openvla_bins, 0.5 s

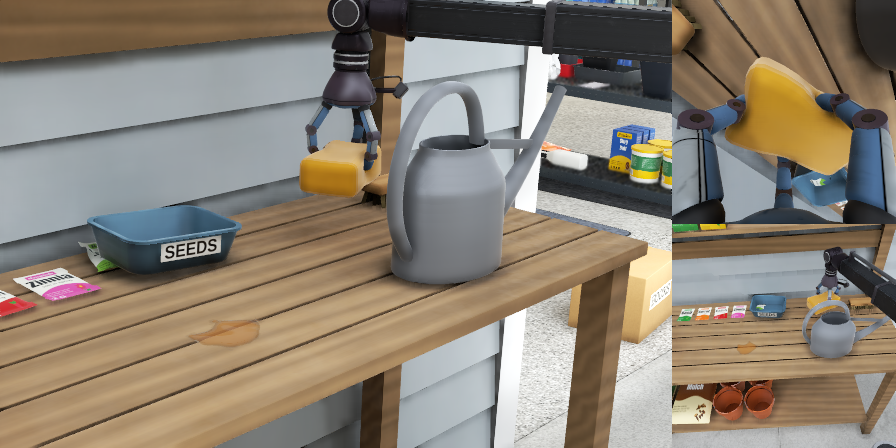R 19 -117 1871, -4 96 27, -33 25 -91, 79, tips 0 -47 147, 42 24 147, -41 24 147. Camera 571, 4 -96 -29

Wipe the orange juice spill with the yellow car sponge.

97 149 57 126 191 147 115 128 128 128 128 128 128 128 128 128
